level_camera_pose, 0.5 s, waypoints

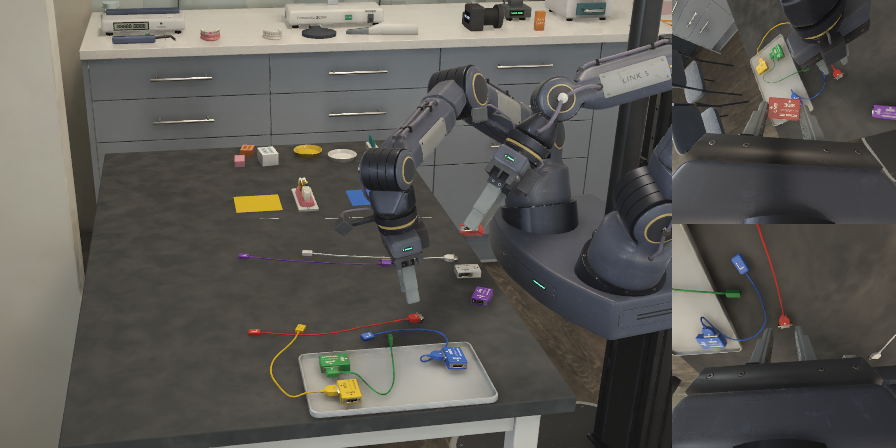R 129 736 1384, 20 98 4, -17 -1 99, 31. L 220 580 1309, -53 80 -29, 30 49 82, 44. Camera 1616, 0 41 91, 100 -1 0
R532684596520598504483499599031 L555645577447580471530549582044

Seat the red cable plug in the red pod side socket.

R533693596520598506475500597023 L555645577447580471530549582034
